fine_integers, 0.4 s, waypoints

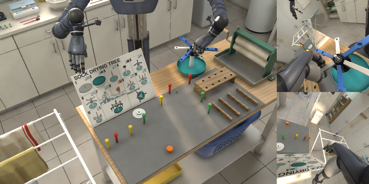R 546 -240 1194, 0 0 -100, 100 0 0, 96, tips 15 -12 123, 21 106 124, 4 106 125, -13 107 122, -28 104 102. L 278 374 1027, -1 -2 -100, -36 93 -1, 10, tips 15 -34 124, 24 -59 125, 6 -59 125, -10 -43 56, -22 -42 51. Base. Camera 1545 81 1984, -71 -5 -71, -1 100 -5
54553,-24012,119431,-22216,-22207,8,9600,1495,-1206,12305,2111,10568,12423,395,10635,12531,-1254,10671,12162,-2815,10437,10222,27763,37372,102747,5810,-30769,248,951,1520,-3417,12394,2358,-5868,12517,644,-5869,12521,-996,-4286,5635,-2168,-4157,5071,0,0,0

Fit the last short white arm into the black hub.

54531,-24012,119448,-22215,-22206,9,9600,1492,-1200,12307,2112,10562,12425,393,10631,12533,-1256,10666,12164,-2816,10434,10224,27769,37363,102739,5791,-30767,247,1569,1545,-3020,12415,2387,-6241,12516,655,-6226,12531,-1008,-4308,5631,-2101,-4078,5111,2,12,5
